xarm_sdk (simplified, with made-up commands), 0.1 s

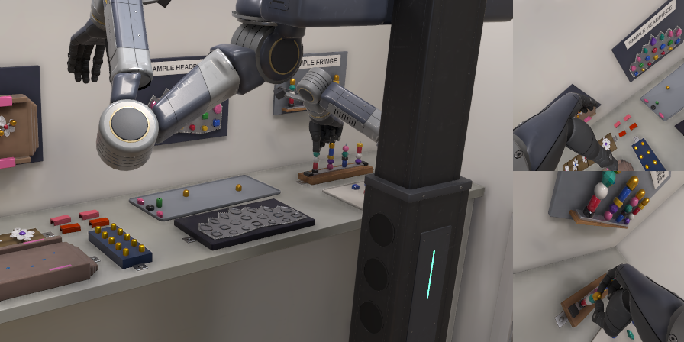R 448 -245 901, 3 -4 -100, 51 -86 5, 3, tips 13 34 106, 19 58 108, 7 45 62, -10 43 56, -22 42 51. L 354 401 1149, 0 0 -100, -100 0 0, 96, tips 15 12 123, 21 -106 124, 4 -106 125, -13 -107 122, -28 -104 102. Base. Camera -941 947 1434, 77 -55 -31, -57 -82 6
right.set_servo_cartesian([447.7, -245.3, 900.9, 177.2, -0.1, 30.9])
right.set_gripper_position(22)
right.move_thumb(13.1, 33.8, 106.4)
right.move_index(18.6, 57.8, 107.5)
right.move_middle(6.5, 45.0, 62.3)
right.move_ring(-10.2, 42.7, 56.0)
right.move_little(-21.9, 41.8, 51.3)
left.set_servo_cartesian([354.1, 401.4, 1148.8, 179.8, -0.1, -90.0])
left.set_gripper_position(850)
left.move_thumb(15.0, 12.0, 123.1)
left.move_index(21.1, -105.6, 124.2)
left.move_middle(4.0, -106.2, 125.3)
left.move_ring(-12.6, -106.9, 121.5)
left.move_little(-28.2, -104.4, 102.2)
base.move(0.0, 0.0, 0.0)

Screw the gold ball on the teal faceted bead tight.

right.set_servo_cartesian([449.9, -243.7, 900.3, 177.2, 0.0, 26.7])
right.set_gripper_position(0)
right.move_thumb(14.6, 35.3, 105.4)
right.move_index(19.2, 56.8, 106.6)
right.move_ring(-10.3, 42.9, 55.5)
right.move_little(-21.4, 41.4, 51.7)
left.set_servo_cartesian([354.8, 401.6, 1148.7, 179.8, -0.1, -90.0])
base.move(0.1, 0.0, 0.0)
